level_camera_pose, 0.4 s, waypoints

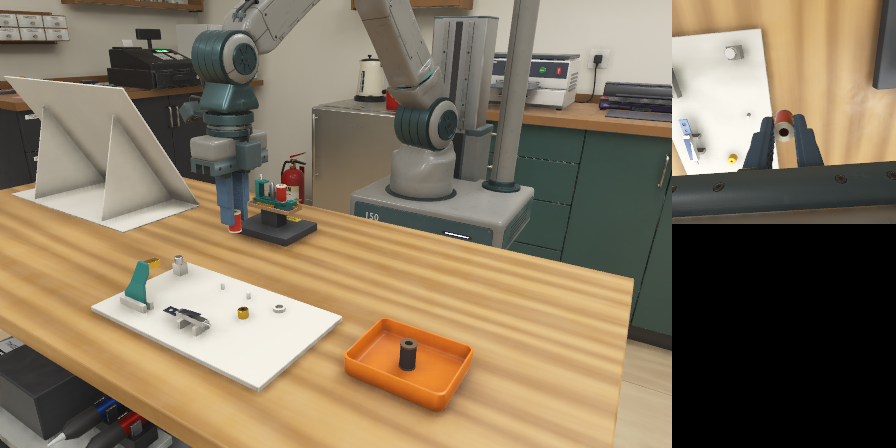R -150 250 689, -1 100 -1, 54 1 84, 18. Base. Camera 353, 0 36 93, 100 -1 0
R462563422499600499554501584018 B500500500

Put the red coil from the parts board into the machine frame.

R469551458500600500554500584000
